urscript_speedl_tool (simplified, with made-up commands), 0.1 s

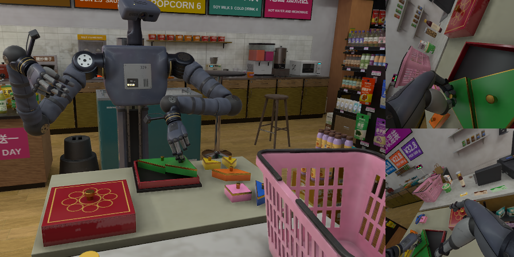R -401 139 1014, 84 50 21, 18 9 -98, 96, tips 15 -12 123, 23 106 124, 6 106 125, -10 40 66, -21 39 59. L -36 408 1117, 36 93 -4, 4 3 100, 5, tips 16 -35 124, 23 -55 125, 6 -56 125, -10 -43 55, -22 -42 51. Base. Camera 482, 0 25 97, 100 -2 0

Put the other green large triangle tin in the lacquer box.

right: speedl(in_tool([0.000, 0.000, 0.000, 0.00, 0.00, 0.00]), a=5)
right: rq_move(0)
right: set_thumb([0.000, 0.000, 0.000])
right: set_index([0.000, 0.000, 0.000])
right: set_middle([0.000, 0.000, 0.000])
right: set_ring([0.000, 0.000, 0.000])
right: set_little([0.000, 0.000, 0.000])
left: speedl(in_tool([0.009, 0.013, 0.033, 0.00, 0.00, 0.00]), a=5)
left: rq_move(255)
left: set_thumb([0.000, 0.000, 0.000])
left: set_index([0.000, 0.000, 0.000])
left: set_middle([0.000, 0.000, 0.000])
left: set_ring([0.000, 0.000, 0.000])
left: set_little([0.000, 0.000, 0.000])
set_base([0.000, 0.000, 0.00])
